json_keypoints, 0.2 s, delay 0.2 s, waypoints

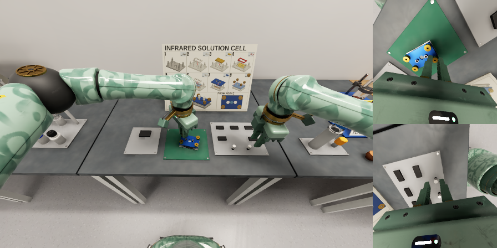R 460 -251 68, 1 0 -100, -100 0 -1, 24. L 507 15 45, 1 -1 -100, 81 59 0, 13. Base. Head 1 49. Camera 192 1 461, 66 1 -75, 1 -100 0
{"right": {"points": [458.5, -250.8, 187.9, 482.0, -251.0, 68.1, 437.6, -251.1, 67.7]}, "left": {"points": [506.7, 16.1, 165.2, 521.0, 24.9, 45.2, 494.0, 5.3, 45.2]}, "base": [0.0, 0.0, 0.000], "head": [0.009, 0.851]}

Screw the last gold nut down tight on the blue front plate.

{"right": {"points": [460.3, -252.7, 188.1, 482.7, -251.5, 68.2, 438.3, -251.4, 68.1]}, "left": {"points": [506.7, 15.8, 162.8, 521.2, 9.7, 43.0, 493.4, 19.2, 42.7]}, "base": [0.2, 0.2, 0.000], "head": [0.015, 0.842]}
